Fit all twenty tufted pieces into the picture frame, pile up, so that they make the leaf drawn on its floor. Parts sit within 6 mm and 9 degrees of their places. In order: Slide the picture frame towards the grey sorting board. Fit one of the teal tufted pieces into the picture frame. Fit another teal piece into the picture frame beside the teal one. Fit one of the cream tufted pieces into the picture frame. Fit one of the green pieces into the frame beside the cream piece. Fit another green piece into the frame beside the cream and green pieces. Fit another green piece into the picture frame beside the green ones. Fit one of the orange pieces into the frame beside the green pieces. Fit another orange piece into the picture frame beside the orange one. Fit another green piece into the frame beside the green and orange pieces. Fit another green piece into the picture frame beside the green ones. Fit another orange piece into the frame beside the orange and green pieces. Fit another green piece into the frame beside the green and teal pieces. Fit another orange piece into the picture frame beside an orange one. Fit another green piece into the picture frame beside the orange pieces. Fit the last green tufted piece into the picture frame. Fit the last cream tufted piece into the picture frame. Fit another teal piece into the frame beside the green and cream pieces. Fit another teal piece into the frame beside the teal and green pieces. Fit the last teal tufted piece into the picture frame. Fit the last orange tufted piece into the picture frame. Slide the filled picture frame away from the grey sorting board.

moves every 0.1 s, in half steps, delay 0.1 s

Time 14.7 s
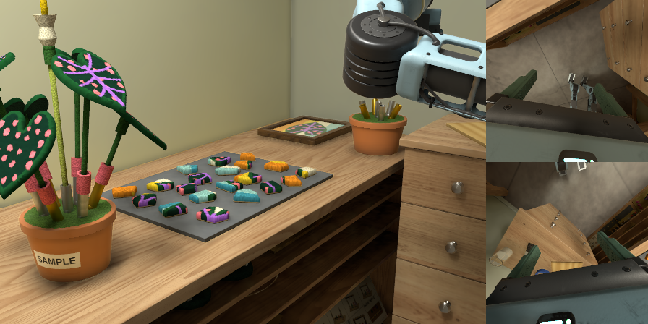C517 R689524508501600501404501472110e756506512 L574538501500600500596500528110e546518439

R500460500e501460493 L500458500e503460497
R500466500e502464495 L500466500e504466498
R498470501e502466495 L500470500e504468498
R498476501498500501500e504468494 L501478502e502468495
R499490503e503482497 L499492503e500482496
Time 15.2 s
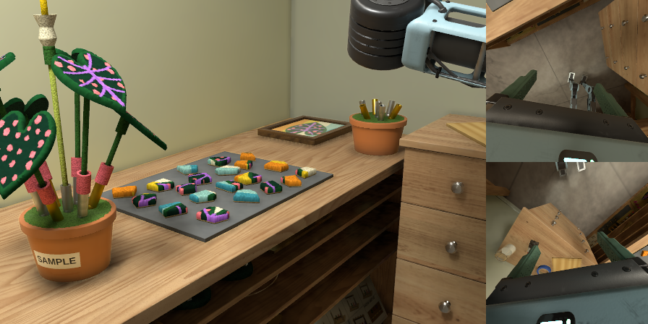C517 R689514508501600500404501472110e757496510 L574528502500600500596500528110e547508439

Re500496500
hold
L500498500
hold
hold
B501500502
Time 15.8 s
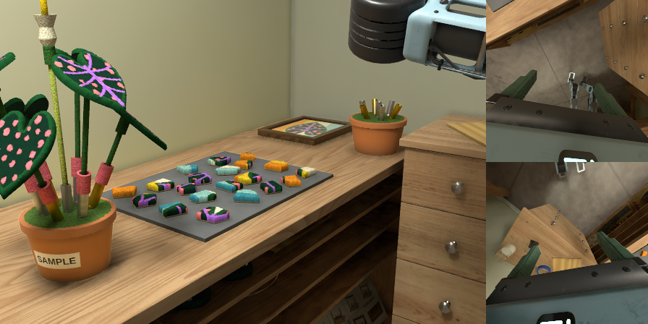C517 R689514508501600500404500472110e757494510 L574528502500600500596500528110e547506438

B505498507
B510497515
B516495523
B521494530
B526492537
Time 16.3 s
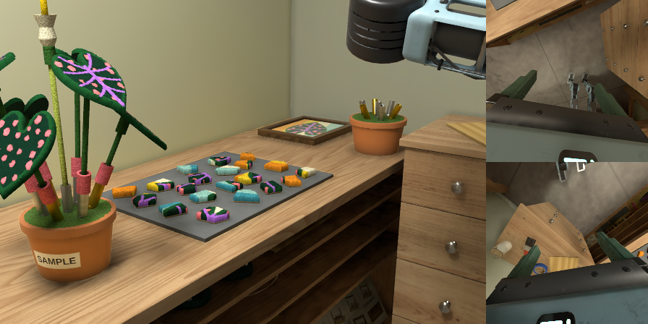C517 R685514512501600500405500468110e753494517 L570528501499600500595500532110e546506436

B531491544
B535490551
B539490556
B543489562
B547488567
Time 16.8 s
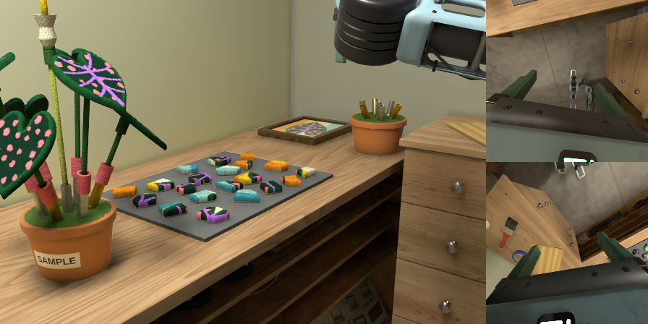C517 R665514529501600500412500453110e731494545 L554528498499600500588500548110e541506430

B550487572
B552487575
B554487578
L499500498499500498500 B557486581
B558486583
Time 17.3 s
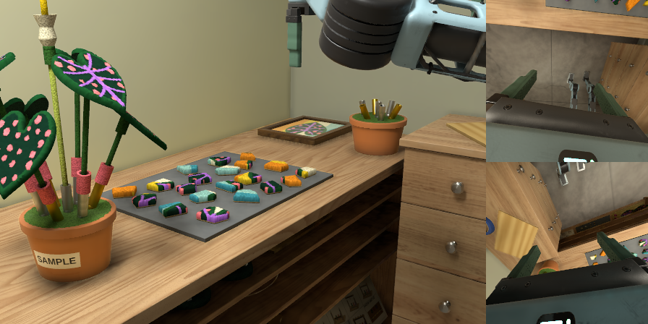C517 R628514547501600500428500431110e687494580 L529528488499600500572500570110e535506418

B559486584
B559486585
B559486584
B559486584
B557486582
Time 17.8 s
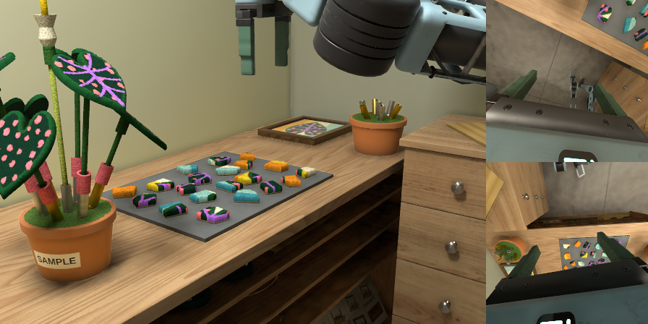C517 R581514554501600500453500412110e627494604 L506528467500600500547500588110e532506404

B555486579
B553486576
B551487573
L499500498 B548488570
B545489565
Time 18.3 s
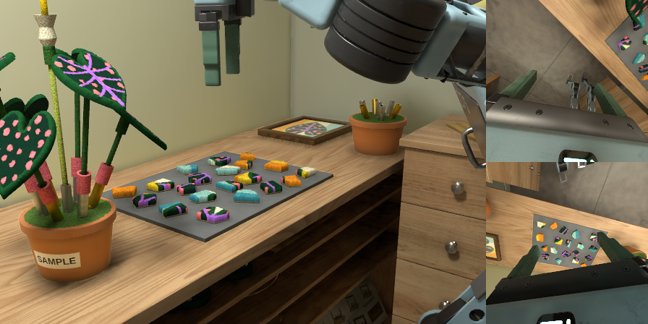C517 R537514548501600500481500402110e566494609 L490528443500600500519500598110e534506390

B541489559
B537490553
B533491547
B528492541
B523493534
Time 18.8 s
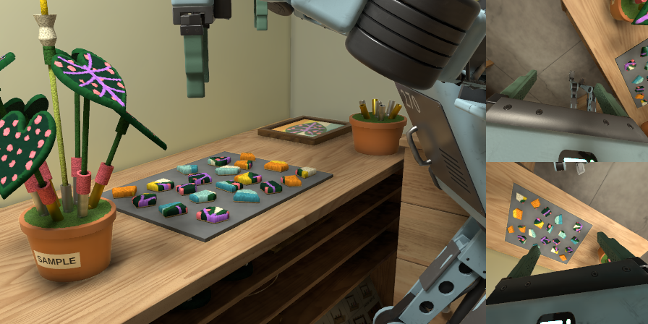C517 R506514535501600501502500400110e522494601 L483528422500600500497500600110e538506380

B518494527
B513496519
B508498512
hold
hold
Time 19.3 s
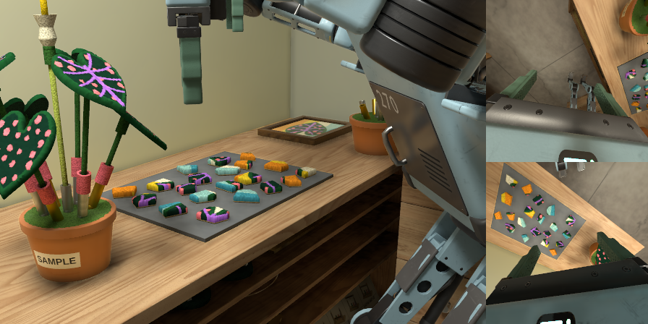C517 R495514528500600501511500401110e505494595 L482528413500600500488500599110e541506376

hold
hold
hold
hold
hold
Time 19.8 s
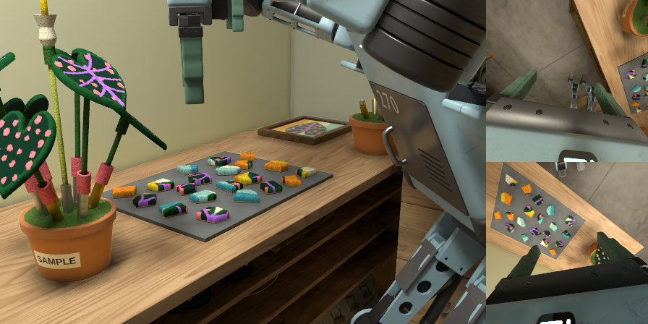C517 R495514527500600501511500401110e505494595 L483528413500600500488500599110e541506376

hold
R496512506499506498500e506496510
R490528513500512496500e512496523
R484548519500520496500e518494534
R478564526500524496500e521498541
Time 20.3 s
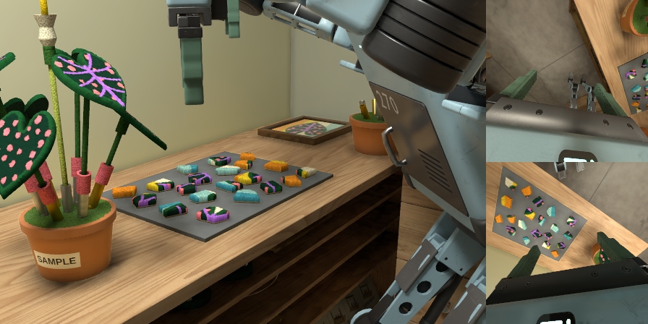C517 R494517529502600501507501400110e506493597 L483528413500600500488500599110e541506376

R472584533500526494500e518514544
R467594537499528492500e510534541
R466604540497528493500e508548540
R466606540498526494500
R467606537498526494500
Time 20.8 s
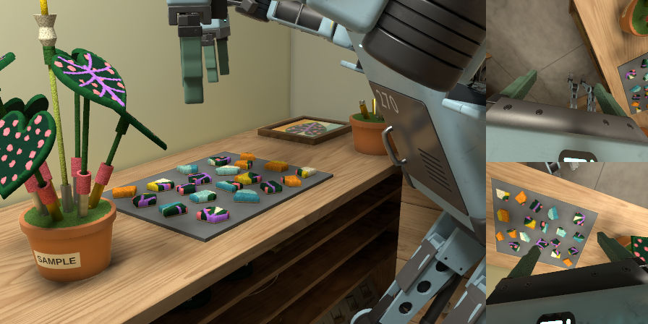C517 R486542539509600498480500402110e510499608 L482528413500600500488500599110e541505376

R469604534498526494500
R469604534498526494500
R470600534497526493500
R475584529497526493500
R480566521498524494500
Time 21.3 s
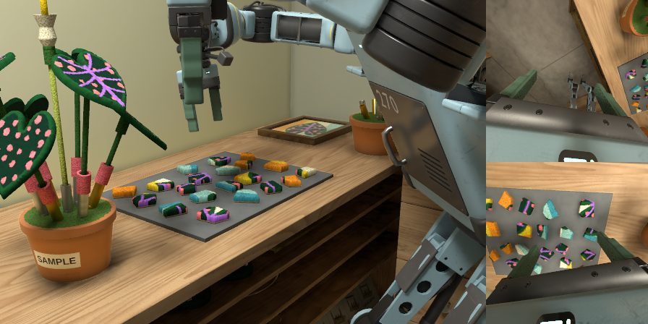C517 R478570548514599494457500410110e512514616 L482528413500600500488500599110e541506376

R487544512497520497500
R494528507497514499500
R497512503
R499502503500502500500
R500500500
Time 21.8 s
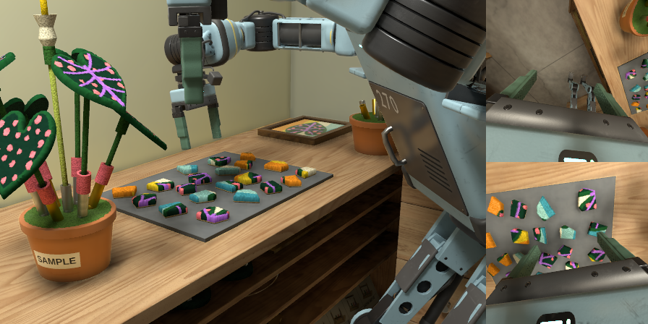C517 R475579550515598490446500416110e513520618 L483528413500600500488500599110e541506376

hold
R498500501
R489500509500498500500
R477502522500496500500
R461504537500494500500
R448504551500492500500
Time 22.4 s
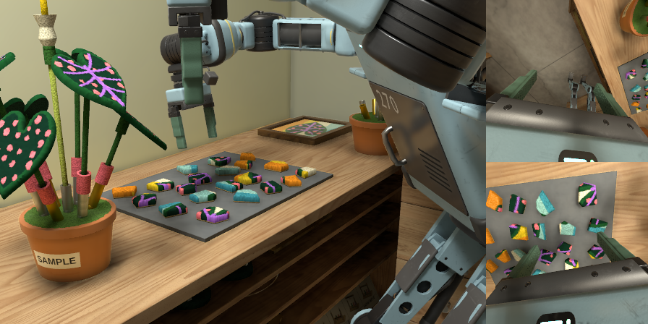C517 R472579554516598490447500415110e513520618 L483528413500600500488500599110e541506376

R431506565500492500500
R423508572500492500500
R431506565500492500500
R446504552502492499500
R462504535503494501500
